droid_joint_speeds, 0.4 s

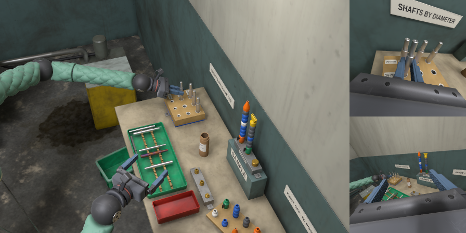R joints 40 30 -26 122 -119 48 -1, 768 -45 422, 57 82 -7, 82 -57 2, 110. L joints 18 64 -24 90 -150 18 38, 881 677 100, 95 2 -32, 2 -100 1, 15. Torso joints 677. Base. Camera 861 -854 1459, -1 71 -71, 100 -1 -2

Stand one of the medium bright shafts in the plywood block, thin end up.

[0.00, 0.00, 0.00, 0.00, 0.00, 0.00, 0.00, 0.00, -0.07, -0.08, 0.11, -0.03, 0.09, 0.01, -0.18, 1.00, 0.000, 0.000, 0.000, 0.000]
